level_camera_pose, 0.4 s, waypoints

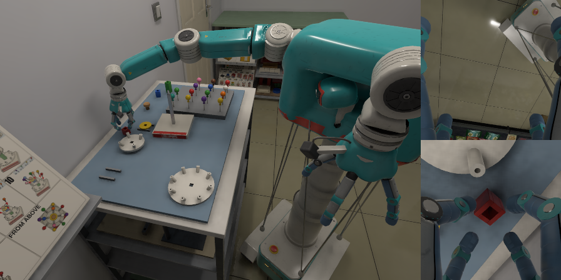R -382 563 786, -12 99 -1, -87 -10 48, 42, tips 0 -27 123, 28 0 123, 0 28 123, -27 0 123. L 226 349 257, 0 100 0, -70 0 72, 126, tips 0 73 123, 73 0 123, 0 -73 123, -73 0 123. Base. Camera 1473, -3 64 76, 100 4 0
R405641447488599499413490548042t500500500i500500500m500500500r500500500 L557587314500600500430500572126t500500500i500500500m500500500r500500500 B500500500

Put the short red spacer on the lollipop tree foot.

R404647447488599499413490548041
